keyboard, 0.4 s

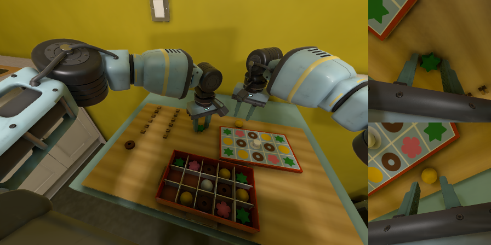R 233 343 402, 0 100 0, -86 0 51, 36. L 69 380 374, 1 100 0, -93 1 -38, 40. Base. Head 15 44. Camera 408, 0 69 72, 100 0 0

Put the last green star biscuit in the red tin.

L> w1 x3
